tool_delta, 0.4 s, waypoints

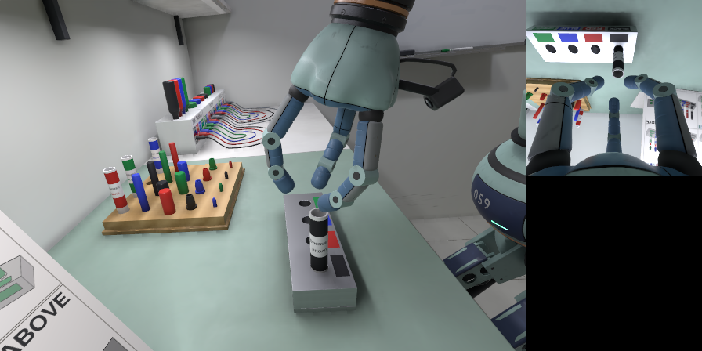R 40 134 262, -29 96 4, -50 -11 -86, 35, tips 0 -25 147, 22 12 146, -22 13 147. Base. Camera 277, -4 41 91, 100 9 0

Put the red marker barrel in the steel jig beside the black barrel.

R418503506497496501501t500499500i501500500m500500500 B500500500
